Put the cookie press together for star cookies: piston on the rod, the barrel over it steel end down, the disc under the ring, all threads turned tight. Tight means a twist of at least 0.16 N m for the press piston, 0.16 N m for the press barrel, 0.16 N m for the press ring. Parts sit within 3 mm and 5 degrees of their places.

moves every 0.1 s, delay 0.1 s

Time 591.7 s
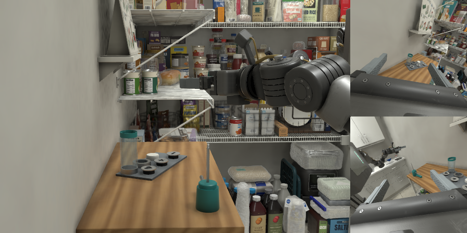C510 R577530611454507411412510546110e667550656 L515521471441507581581501559110e595550380

hold
B500500506
B500500521
L500500499 B500500540
R499500498 B500500553
L500500497 B500500553
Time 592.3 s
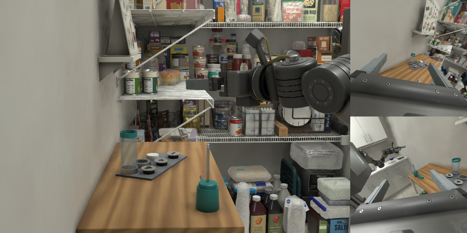C510 R568530603463507407408510538110e653550656 L520521459434507575575501566110e608549375

B500500542
B500500524
R501500502
R501500503 L500500503
hold
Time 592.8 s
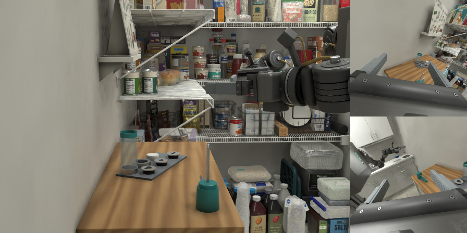C510 R562530596470507405405510530110e642550656 L525521448428507569569501572110e620549372

hold
hold
R494504500501503499500 L501505503
R486510501502508497500 L502512508499499499500
R474520502504515494500 L503524516498498497500
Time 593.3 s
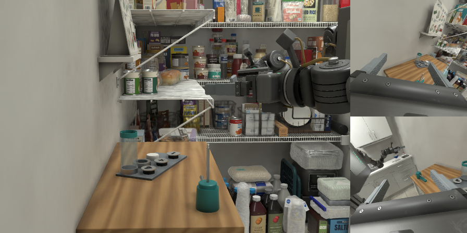C510 R560531596468508406406511533110e642551656 L525523449428507569570501572110e620550373

R463528502505521492500 L504534521497497496500
R454535503507526490500 L506543526497496495500
R450538504507529489500 L506547529496496495500
R449540505508531488500 L507549530496496495500
R449541506508531488500 L507549531496496495500
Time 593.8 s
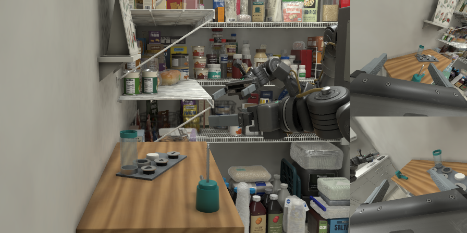C510 R538548598434526429432519571110e639558650 L527543462425517564565500576110e622564384

R449541507509531488500 L507550531496495495500
R450540507508531489460e463522479 L507550531496495495474
R451541507508531489460e457525473 L507550531496496495500
R452541507508531488460e452525467 L507549530496496495500
R453540508508531488463e450525459 L507549530496496494500
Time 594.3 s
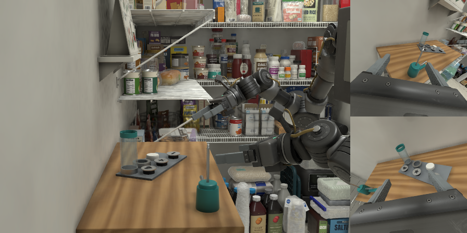C510 R514568601416547474479516596085e621569640 L531568477422527557559500581084e630581405

R455538507508530489500e454526450 L507549530496496494500
R462534505508526490500e465523452 L507546528496496495500
R470527503506522491500e475511470 L506540524497496496500
R476522503505518492500e478496494 L506530518497497497500
R479520503504516494500e474483512 L504519513498498498500
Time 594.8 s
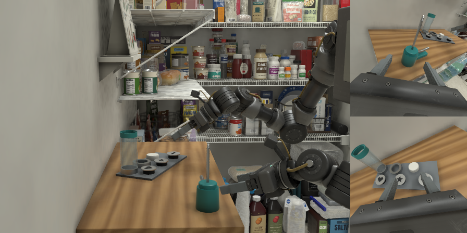C510 R496583603422561513521506598062e604576623 L534588490422536550554500584084e643589429

R483517504504513495500 L501509506
R487514503503510496500
R492507502502506498500 L500501499
hold
hold
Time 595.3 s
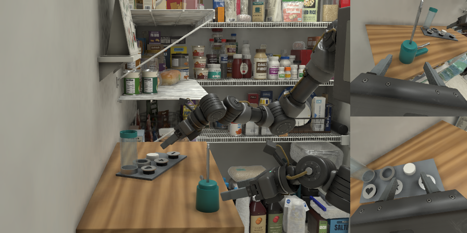C510 R490588604428564527536500593062e595568628 L534591491421537549553500585084e644590432

hold
hold
R496504502 L494501503
R491508505 L488503506
R484515508 L480506511
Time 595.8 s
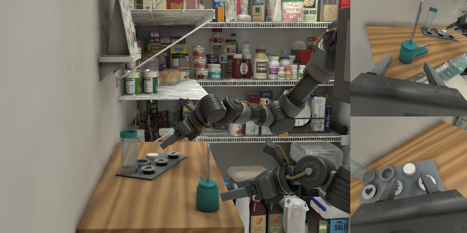C510 R489590605428564527535500593062e594568628 L532591492421537549553500585084e642590433

R478520511 L475508514
R476521511 L474509515
R478520509 L476508514e478500511
R483515506 L481506512e478499501
R487511505 L486505509e480497493
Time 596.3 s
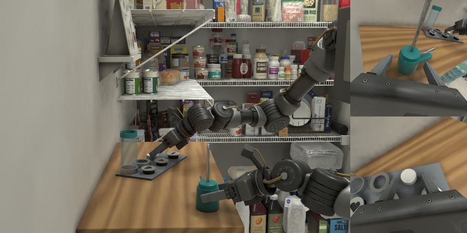C510 R479599610428564527536500593062e589566626 L520595499421537549553500585084e631591438

R493506502 L493503504e488498493
R498503501500500500460 L497501501500500500460e495499496
R501500500500500500460 L500500500500500500460
R501499500500500500460 L501499500500500500460
R500499500500500500460 L501500500500500500460
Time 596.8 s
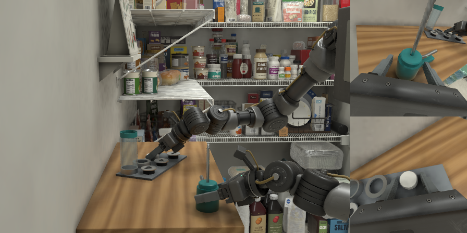C510 R477601610428564527536500593046e588566626 L518596500421537549553500585066e628590436

R500500500500500500460 L500500500500500500460
R500500500500500500490 L500500500500500500490
R500500500500500500490 L500500500500500500490
R500500500500500500490 L500500500500500500490
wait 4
R502494498
R506486496500499500500
R513475487500495500500
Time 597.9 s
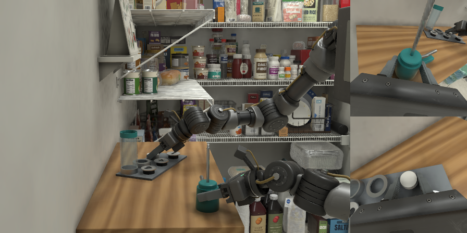C510 R477599610428564527535500594045e588566626 L518596500421537549553500585058e628590436

R519468478500489500500e515512495
R522468466500485500500
R524472457500482500500
R525476451500481500500
R525478450500481500500
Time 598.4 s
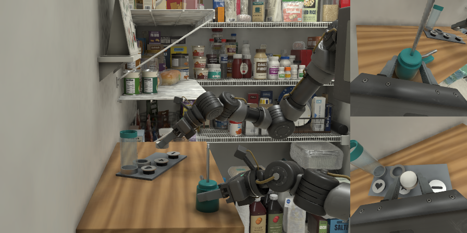C510 R488584593424564509511500599045e594574619 L518596500421537549553500585058e628590436

R523481452500482500500e494523437
R521484456500484500500e483512442
R517484460500486500500e473492483
R514487468500488500500e471472535
R513493475500490499500e475463555
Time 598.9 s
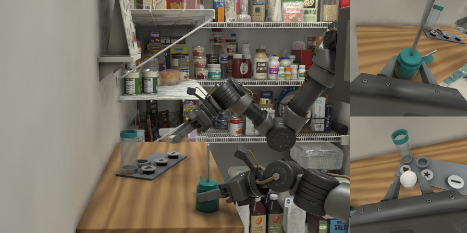C510 R498575573423563490486499599045e587576606 L518596500421537549553500585058e628590436

R513495477499490498500e478464549
R514492473499489499500e479464535
R518486463500486499500e472460530
R524483454500483499500e467456523
R527481449500481499500e463454514
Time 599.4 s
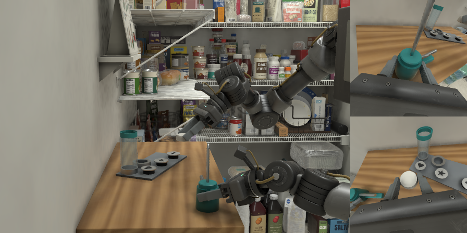C510 R507570558427563475467499594045e575558624 L518596500421537549553500585058e628590436

R529481449500480499500e464456505
R529480449500480499500e464457499
R529480448500480499500e464456494
R528480448500480499500e466456489
R528480448500480499500e467454485
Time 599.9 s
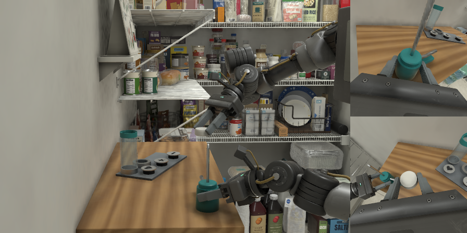C510 R520561533439564453439499579045e558537622 L518596500421537549553500585058e628590436

R528481450500481499500e470455482
R526483456500483499500e474457482
R520487466500487499500e481466485
R513491478500491500500e489480490
R506495489
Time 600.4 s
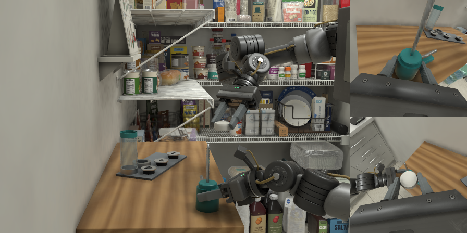C510 R531554515452564441422500563045e548521615 L518596500421537549553500585058e628590436

hold
hold
hold
R497501497
R493502492
R485505483
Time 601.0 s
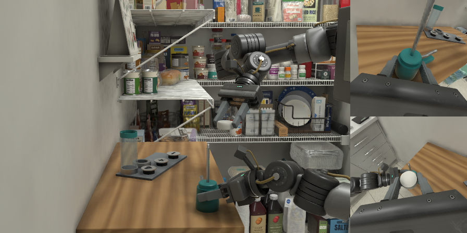C510 R531553513453564439421499561045e546519613 L518596500421537549553500585058e628590436

R479506475
R476507471
R477507472
R482507480
R489507487
